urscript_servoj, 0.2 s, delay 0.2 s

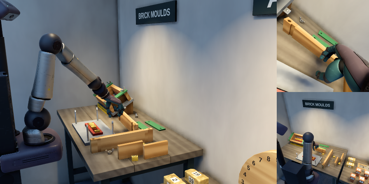R joints 5 14 30 117 -56 26 72, 498 139 100, 0 1 -100, 100 -6 0, 38, tips 15 21 124, 24 74 125, 6 74 125, -10 40 65, -21 39 59. Torso joints 614. Base. Camera -68 -1269 575, 45 87 -22, 89 -46 -2
servoj([0.0832, 0.2501, 0.5157, 2.0401, -0.9807, 0.4566, 1.2565])
rq_move(155)
set_thumb([0.015, 0.021, 0.124])
set_index([0.024, 0.074, 0.125])
set_middle([0.006, 0.074, 0.125])
set_ring([-0.010, 0.040, 0.065])
set_little([-0.021, 0.039, 0.059])
set_torso([0.614])
set_base([0.000, 0.000, 0.0000])

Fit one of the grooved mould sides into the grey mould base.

servoj([0.0228, 0.4315, 0.4847, 1.8033, -1.0044, 0.5526, 1.2348])
rq_move(152)
set_thumb([0.015, 0.020, 0.124])
set_index([0.024, 0.073, 0.125])
set_middle([0.006, 0.074, 0.126])
set_little([-0.021, 0.039, 0.060])
